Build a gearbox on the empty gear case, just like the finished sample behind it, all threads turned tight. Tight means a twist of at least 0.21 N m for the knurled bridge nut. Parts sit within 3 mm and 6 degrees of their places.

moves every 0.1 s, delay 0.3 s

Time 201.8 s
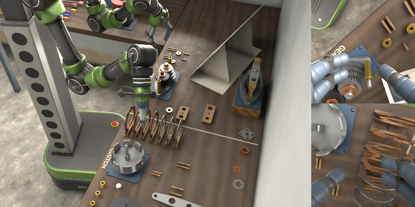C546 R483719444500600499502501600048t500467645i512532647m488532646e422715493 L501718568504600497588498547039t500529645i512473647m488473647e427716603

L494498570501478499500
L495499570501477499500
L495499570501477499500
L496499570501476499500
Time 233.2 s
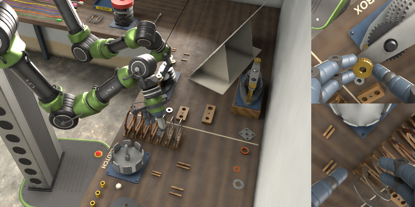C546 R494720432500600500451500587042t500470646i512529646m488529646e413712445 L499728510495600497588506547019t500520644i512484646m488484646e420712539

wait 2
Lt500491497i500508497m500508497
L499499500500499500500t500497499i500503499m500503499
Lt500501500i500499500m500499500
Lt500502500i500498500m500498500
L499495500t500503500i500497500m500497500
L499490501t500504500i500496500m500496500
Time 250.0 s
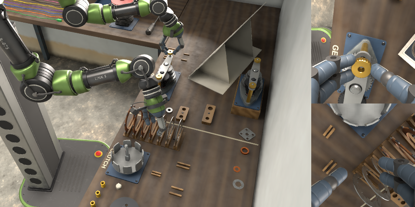C546 R494719432500600500451500587042t500470646i512529646m488529646e399676445 L514726549494600500598506479019t500518645i512482646m488482646e414675554

L499504500
L499503500
hold
hold
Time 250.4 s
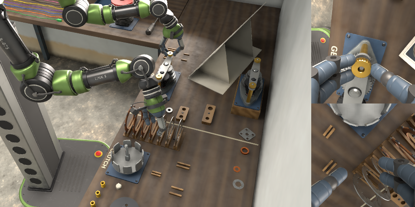C546 R494720432500600500451500587042t500470646i512529646m488529646e399676445 L514728549494600500598506479019t500518645i512482646m488482646e413675554

R504499502500502500500t500503499i500497500m500497500
R511499506500506500500t500507498i500496499m500496499
R521499511500511500500t500503500i500498500m500498500
R530498516500516499500t500507498i500495499m500496499
R540498522500523499500t500513496i500489498m500490498
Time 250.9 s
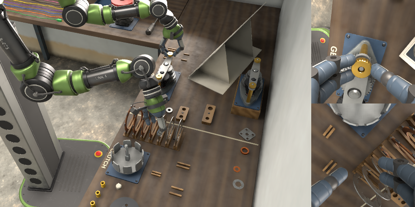C546 R494719433500600500452500588039t500471645i512527646m488528646e400676445 L514728549494600500598506479019t500518645i512482646m488482646e414675554

R548497527500530498500t500498501i500501501m500500501
R551497533501535498500i500504501
R550496535501538497500
R545496537502539496500
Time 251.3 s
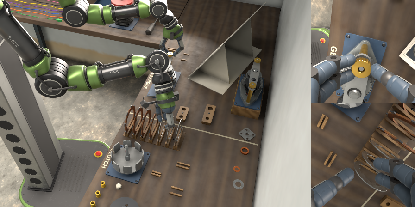C546 R508719439501600501476500597022t500482643i512520645m488521645e417670448 L514728549494600500598506479019t500518645i512482646m488482646e414675554

R539496537503540495500 Lt500489496i500511496
R532496536504540494500
R526496536504540493500
R519497536506540493500
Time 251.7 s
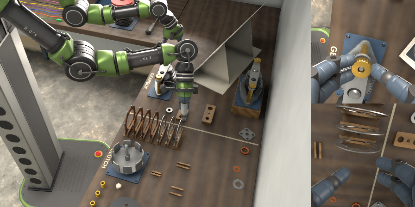C546 R524719451505600501521498598035t500473646i512526646m488526647e439657454 L514728549494600500598506479019t500518645i512482646m488482646e413675554

R513497536507540493500
R506498537509539492500
R500498537510539492500
R493498537511538492500
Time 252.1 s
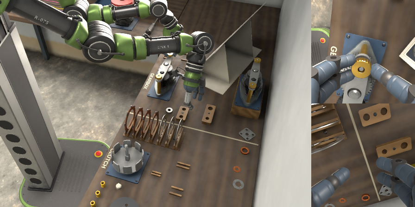C546 R532718462513599502557491581035t500473646i512526646m488526647e450646458 L514728549494600500598506479019t500518645i512482646m488482646e413675554

R488498537513538492500
R481499538515537492500
R475499538517536492500
R468500539519535493500
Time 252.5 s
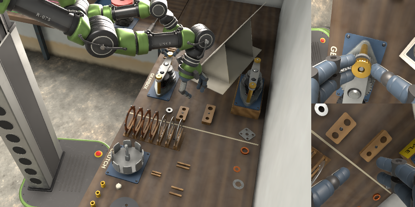C546 R532718477526596505587474541035t500473646i512526646m488526647e450646461 L514728549494600500598506479019t500518645i512482646m488482646e413675554

R462500540520535495500
R455501541521534498500
R451501540520533501500
R449502538516529506500
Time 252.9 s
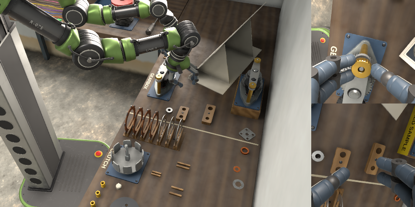C546 R523718491538592511593462496035t500473646i512526646m488526647e435659460 L514728549494600500598506479019t500518645i512482646m488482646e413675554

R452502534511525512500
R461502527503519518500
R472503520496514523500
R483503512492509523500
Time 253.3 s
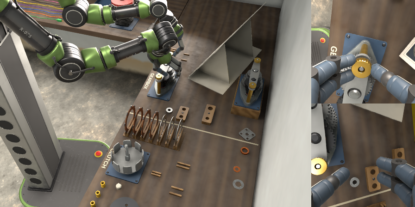C546 R507718504538591515586471457035t500473646i512526646m488526647e420668459 L514728549494600500598506479019t500518645i512482646m488482646e413675554

R491502507490505521500
R495500504491502518500
R498499501493501514500
R498499500495501509500
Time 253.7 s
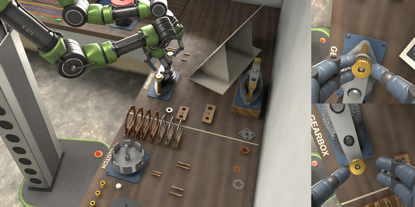C546 R500720510515599505584490447035t500473646i512526646m488526647e426664464 L514728549494600500598506479019t500518645i512482646m488482646e413675554

hold
hold
hold
hold
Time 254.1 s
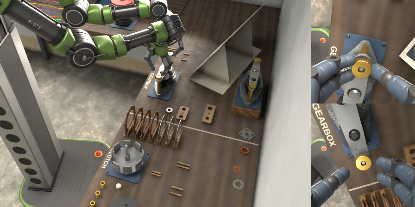C546 R499720510502600498584497446035t500473646i512526646m488526647e433659467 L514728549494600500598506479019t500518645i512482646m488482646e413675554

R500503500501499500500t500503499i500499500m500498499
R501507500t500508498i500495499m500494499
R501513500t500503500i500498500m500498500
R500516500t500507498i500494499m500494499
R500516499t500497501i500500501m500501501
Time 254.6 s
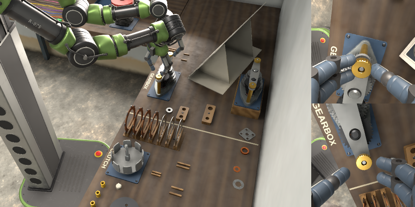C546 R499721510502600499585498447031t500476645i512525646m488524646e433658467 L514728549494600500598506479019t500518645i512482646m488482646e413675554

R499514499
R499509499
R499506500i500501500
Rm500501500
